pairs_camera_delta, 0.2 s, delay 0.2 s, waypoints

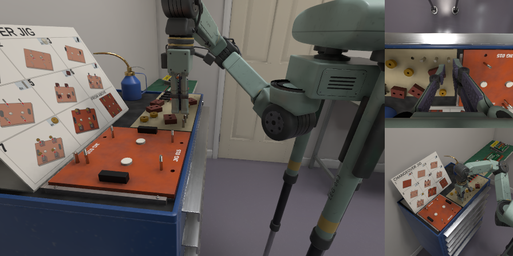R -32 -61 556, -3 91 42, -11 42 -90, 17. Base. Camera 260, 3 -90 -43

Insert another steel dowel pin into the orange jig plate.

position x=+1 y=+19 z=+9 rotation rx=+0.2 ry=+0.0 rz=+0.0 | base forward=+0 left=+0 turn_left=+0.0
